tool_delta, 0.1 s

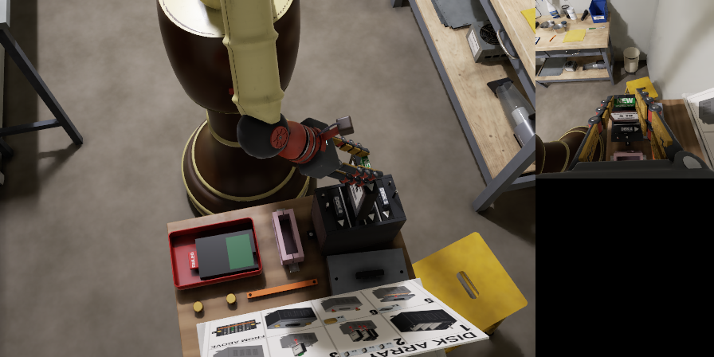R 173 882 445, 69 71 15, 20 1 -98, 43. Base. Camera 1260, -1 90 43, 100 2 0

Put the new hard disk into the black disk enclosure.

R485501513500500500478 B500500500
